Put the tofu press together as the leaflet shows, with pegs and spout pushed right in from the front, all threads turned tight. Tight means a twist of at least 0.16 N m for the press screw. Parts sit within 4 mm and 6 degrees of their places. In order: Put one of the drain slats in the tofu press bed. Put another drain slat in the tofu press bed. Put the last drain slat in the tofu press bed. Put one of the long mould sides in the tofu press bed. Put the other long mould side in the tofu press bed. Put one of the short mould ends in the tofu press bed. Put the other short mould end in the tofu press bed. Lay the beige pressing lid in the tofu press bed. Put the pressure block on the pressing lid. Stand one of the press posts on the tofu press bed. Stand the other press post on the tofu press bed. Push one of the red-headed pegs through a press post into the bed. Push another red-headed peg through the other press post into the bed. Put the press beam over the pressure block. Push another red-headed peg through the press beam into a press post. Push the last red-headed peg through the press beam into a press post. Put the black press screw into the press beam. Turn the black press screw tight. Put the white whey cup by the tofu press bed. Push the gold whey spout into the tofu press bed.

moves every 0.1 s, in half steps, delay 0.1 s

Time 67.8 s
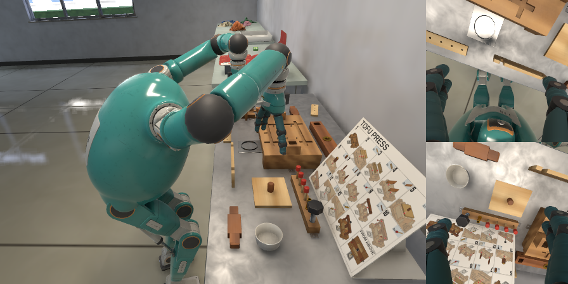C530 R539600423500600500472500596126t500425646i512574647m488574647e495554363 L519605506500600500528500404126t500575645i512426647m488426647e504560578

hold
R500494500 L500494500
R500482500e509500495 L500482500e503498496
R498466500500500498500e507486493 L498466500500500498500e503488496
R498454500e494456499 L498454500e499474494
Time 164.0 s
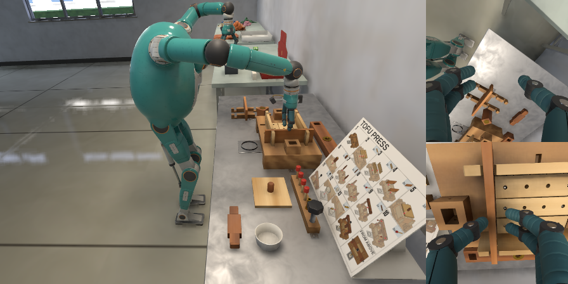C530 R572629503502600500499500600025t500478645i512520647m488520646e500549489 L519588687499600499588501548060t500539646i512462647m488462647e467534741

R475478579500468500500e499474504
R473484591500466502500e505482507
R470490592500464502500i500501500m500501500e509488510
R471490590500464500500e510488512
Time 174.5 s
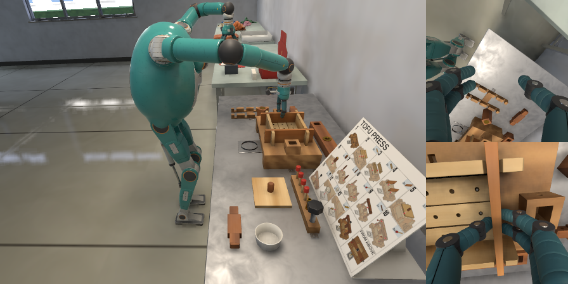C530 R576638542503600504505496600006t500488644i512511646m488511646e513554505 L519588687499600499588501548060t500539646i512462647m488462647e467534741

hold
Rt500519490
R500502500t500510496i500492497m500492497
R500500500t500499500i500500501m500500501
R502498500t500499500i500502500m500502500
Rt500498500i500503500m500503500
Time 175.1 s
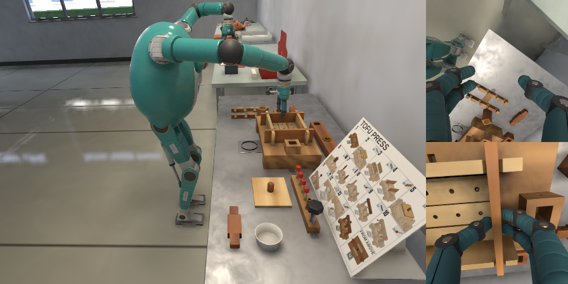C530 R576638542502600504505496600010t500486645i512512647m488512647e513553505 L519588687499600499588501548060t500539646i512462647m488462647e468534741

Rt500497499i500504499m500504499
R500500500t500494500i500507500m500507500
Ri500506500
Rt500497501
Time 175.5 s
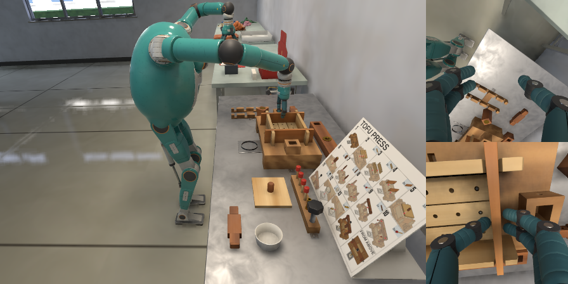C530 R576638542503600504505496600021t500481645i512518647m488518647e513553505 L519588687499600499588501548060t500539646i512462647m488462647e468534741

R500496500
R500476500
R498454498
R493446481498508500500t500499500
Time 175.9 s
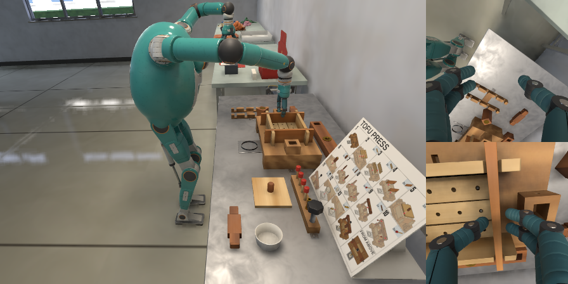C530 R576632542503600504505496600023t500479645i512520647m488520647e512551504 L519588687499600499588501548060t500539646i512462647m488462647e468534741

R487448459496518499500t500496500i500504500m500504500e478460474
R479462432494530501500t500491500i500509500m500509500
R474474413492538501500
R470486402490542500500
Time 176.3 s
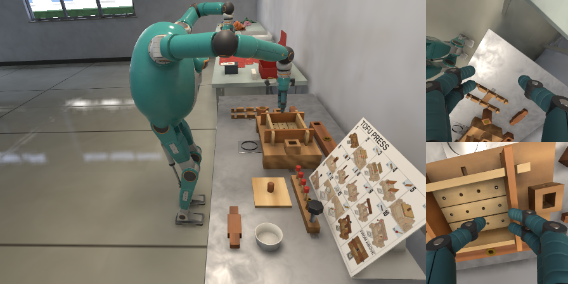C530 R572624528503600499526500597037t500472645i512526647m488527647e505544496 L519588687499600499588501548060t500539646i512462647m488462647e468534741

R470488400490542500500
R470492400490544500500t500499500e460484463
R470498400492544501500e461486467
R470508400490542498500e463494469
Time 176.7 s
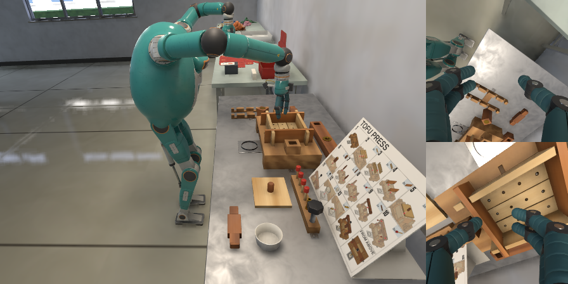C530 R565622506502600491556506583041t500470645i512529647m488529647e496541487 L519588687499600499588501548060t500539646i512462647m488462647e468534741

R470516400490544496500e464500472
R470522400490544496500e466504474
R472522400488542496500e469502479
R472524402489542494500
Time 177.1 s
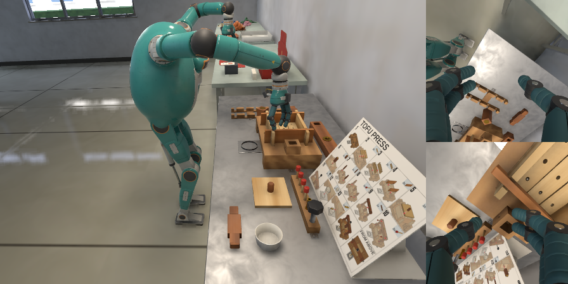C530 R558626483501598482580510559041t500470645i512529647m488529647e489541481 L519588687499600499588501548060t500539646i512462647m488462647e468534741

R471524404489542492500
R472530402489542492500
R471534404489542490500
R473536404489542490500
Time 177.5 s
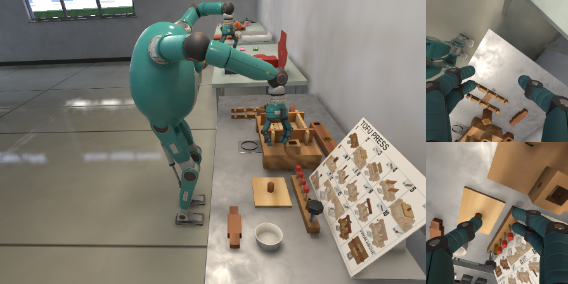C530 R551632462500597475595508530041t500470645i512529647m488529647e483544477 L519588687499600499588501548060t500539646i512462647m488462647e468534741

R473538406489540490500
R472542410489538490500e497520495
R475544419489536490500e504522499
R485548447493524493500
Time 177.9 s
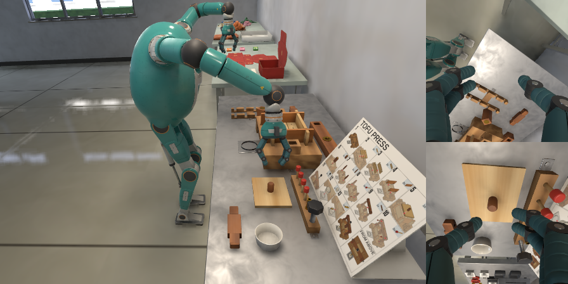C530 R545641442499594467600502501042t500470645i512529647m488529647e482549476 L519588687499600499588501548060t500539646i512462647m488462647e468534741

R494548475496512497500
R499528494
hold
R500500500
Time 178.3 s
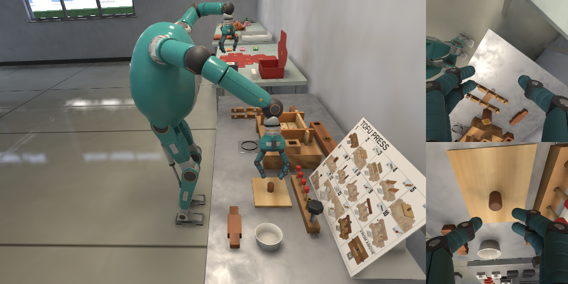C530 R544648439498594466600500495042t500470645i512529647m488529647e484553477 L519588687499600500588501548060t500539646i512462647m488462647e468534741

hold
hold
R496518499
R494534501
R496546499
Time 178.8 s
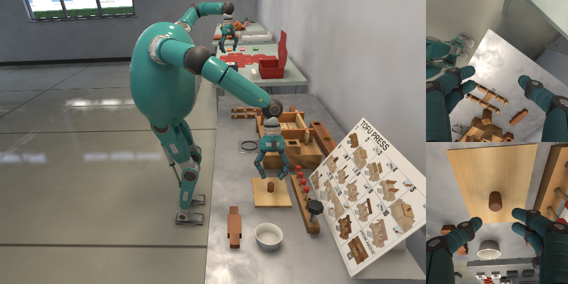C530 R544650438498594466600500496042t500470645i512529647m488529647e485555477 L519588687499600499588501548060t500539646i512462647m488462647e468534741

R498546500
R500540500
R500528500
R500514500
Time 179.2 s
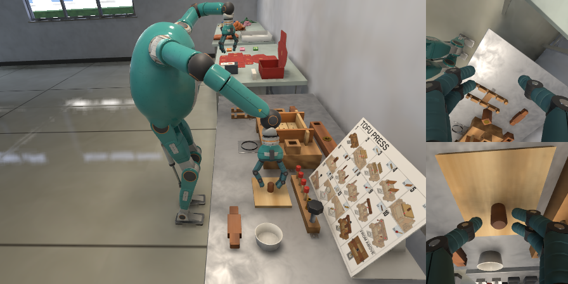C530 R544659438498594466600500496042t500470645i512529647m488529647e487561479 L519588687499600499588501548060t500539646i512462647m488462647e468534741

hold
hold
Rt500508500i500491500m500491500
Rt500512500i500488500m500487500
Rt500512500i500488500m500487500
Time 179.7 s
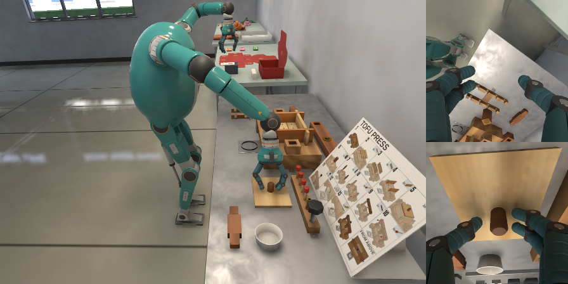C530 R543660438498594466600500496033t500474645i512525647m488525647e487561479 L519588687499600500588501548060t500539646i512462647m488462647e468534741

Rt500503499i500497499m500497499
Rt500509496i500492497m500493497
Rt500517493i500486495m500487495
Rt500522490i500482493m500483493
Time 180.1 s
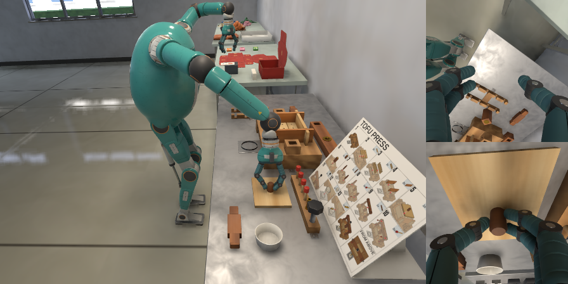C530 R543660438498594466600500496015t500483644i512517646m488515646e487561479 L519588687499600500588501548060t500539646i512462647m488462647e468534741

Rt500520491m500485494
R500500500t500520491i500482493
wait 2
R500476500
R500448502
R502418502500498498500e478442488
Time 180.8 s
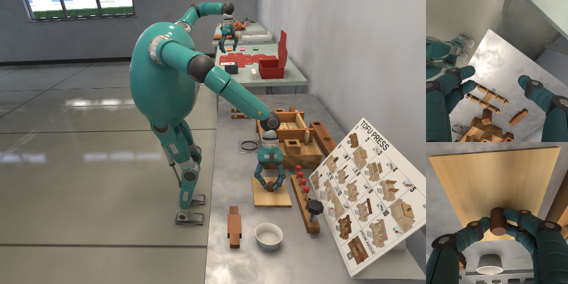C530 R543657438498594466600500496014t500484644i512516646m488514645e485558477 L519588687499600500588501548060t500539646i512462647m488462647e468534741

R503400509
R508396524
R515408545
R523424567
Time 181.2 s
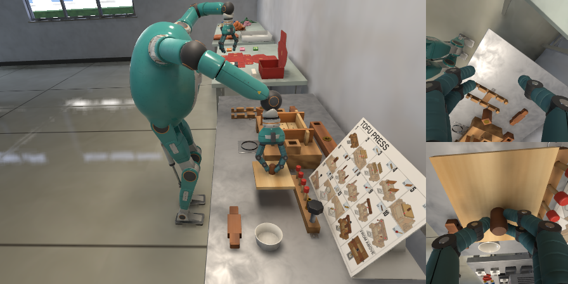C530 R545636442499594466600499497014t500484644i512516646m488514645e480545476 L519588687499600499588501548060t500539646i512462647m488462647e468534741

R529444582
R535458593500500502500e527478519
R537464597
R537466597
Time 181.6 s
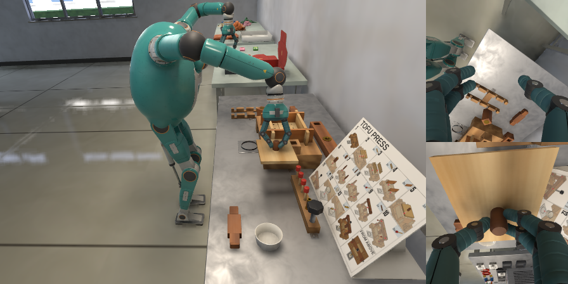C530 R552624461499594466600500496014t500484644i512516646m488514645e484540479 L519588687499600500588501548060t500539646i512462647m488462647e468534741

R535466597
R535468597
R537470597e546486538
R536478599e552488543
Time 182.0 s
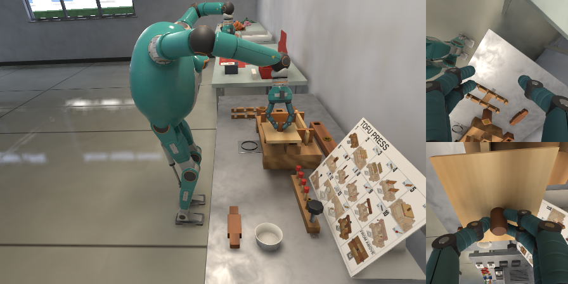C530 R560617482499594465600499496014t500484644i512516646m488514645e493537485 L519588687499600500588501548060t500539646i512462647m488462647e468534741

R536486601e553496547
R536500601502500502500e556506552
R538502600e555508558
R535518595e555516560
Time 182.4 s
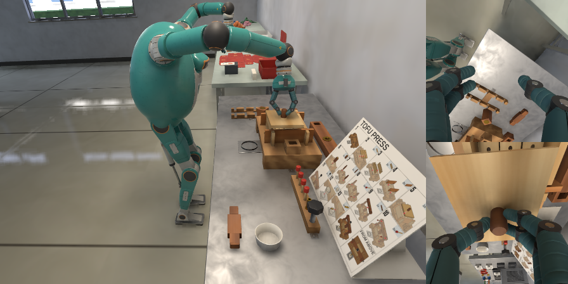C530 R568615504499594466600500496014t500484644i512517646m488514645e505538497 L519588687499600500588501548060t500539646i512462647m488462647e468534741

R532520586e547516559
R520532560
R511538530
R505528509
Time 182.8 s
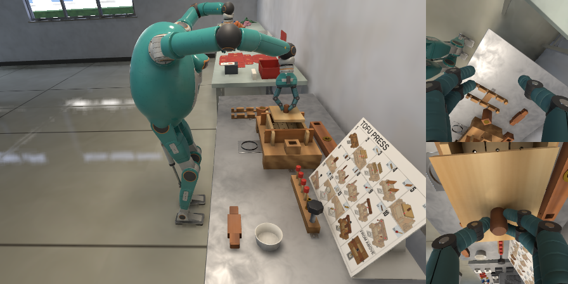C530 R574621520499594466600500496014t500484644i512517646m488514645e513542507 L519588687499600499588501548060t500539646i512462647m488462647e468534741

R502508502
hold
hold
R500500500
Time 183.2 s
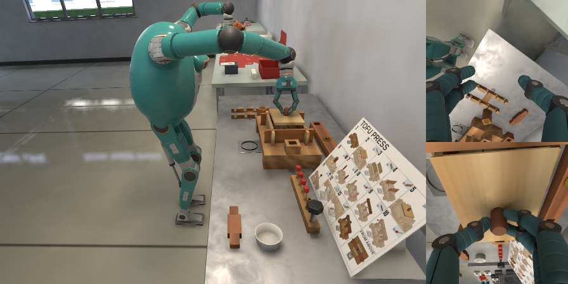C530 R575623521499594466600500496014t500484644i512517646m488514645e513543507 L519588687499600499588501548060t500539646i512462647m488462647e467534741

R500504498502500498500
R502508498503502496500
R500510498503502494500
R500510500
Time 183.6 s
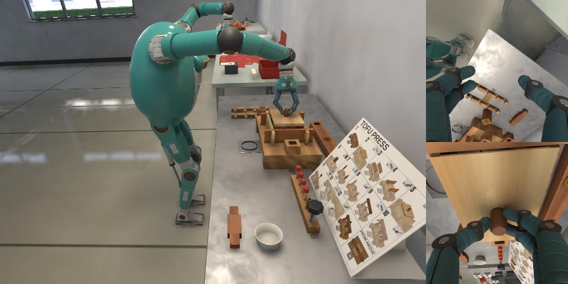C530 R575625521501595468600497495014t500484644i512517646m488514645e512544506 L519588687499600499588501548060t500539646i512462647m488462647e468534741

R500510500
R500510500
R500510500
R500510500
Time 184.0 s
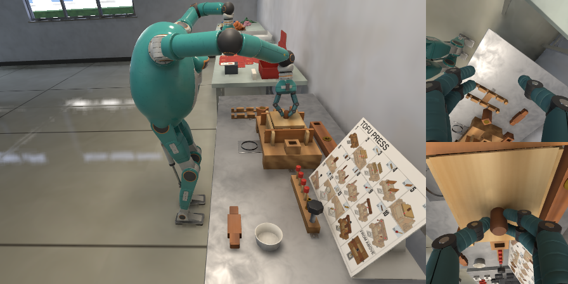C530 R575627521501595468600497495014t500484644i512517646m488514645e513545505 L519588687499600499588501548060t500539646i512462647m488462647e468534741

R500512500
R500510500
R500510500
R500510500
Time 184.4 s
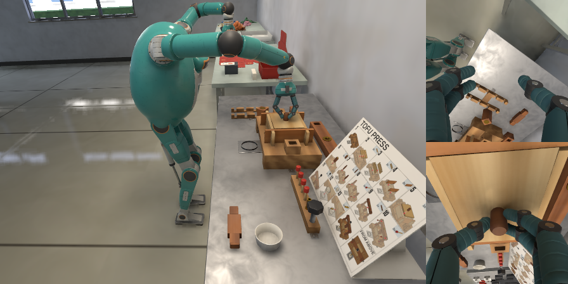C530 R575630521501595468600497496014t500484644i512517646m488514645e513546506 L519588687499600499588501548060t500539646i512462647m488462647e468534741

R500510500
R500510500
R500512500
R500510500
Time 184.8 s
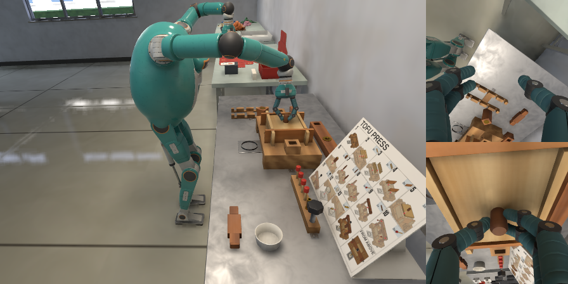C530 R575632521501595468600497495014t500484644i512517646m488514645e513548506 L519588687499600499588501548060t500539646i512462647m488462647e468534741

R500510502
R500510502
R500510500
R500510500
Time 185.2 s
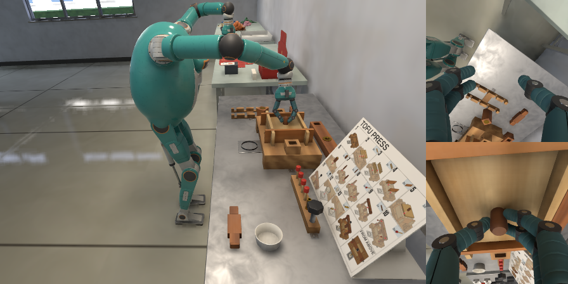C530 R575635521501595468600497496014t500484644i512517646m488514645e514549506 L519588687499600499588501548060t500539646i512462647m488462647e468534741

R500510500
R500510500
R500510500
R500510500
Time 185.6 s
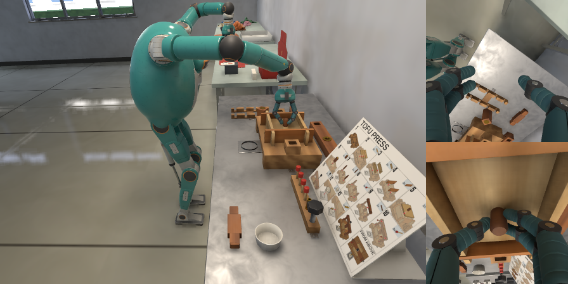C530 R575637521501595468600497496014t500484644i512517646m488514645e514551507 L519588687499600499588501548060t500539646i512462647m488462647e468534741

R500510500
R500508500
hold
hold
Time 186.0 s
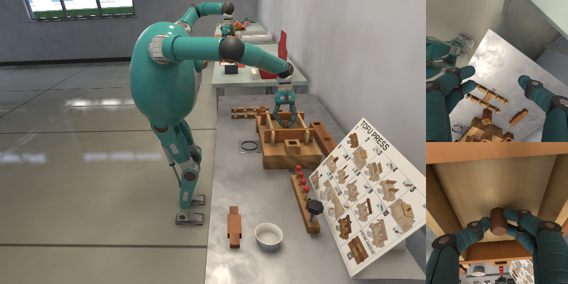C530 R575639521502595468600497496014t500484644i512516646m488514645e514552507 L519588687499600499588501548060t500539646i512462647m488462647e467534741

Rt500513494i500486495m500490496
R502500500t500504499i500496499m500497499
Rt500499500i500501500m500501500
Rt500498500i500502500m500502500
R500500502t500497500i500503500m500503500
Rt500496500i500504500m500505500
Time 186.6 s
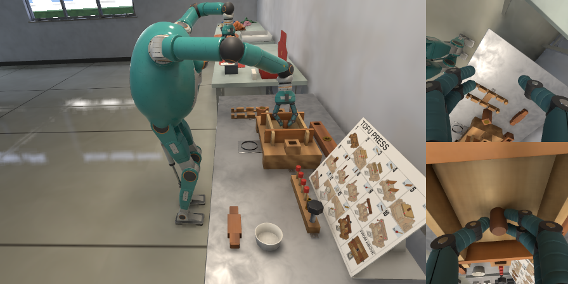C530 R575639521501595468600497496019t500482645i512518646m488517646e514552507 L519588687499600499588501548060t500539646i512462647m488462647e468534741

Rt500493500i500507500m500509500
hold
Rt500495501m500505501
R500496498
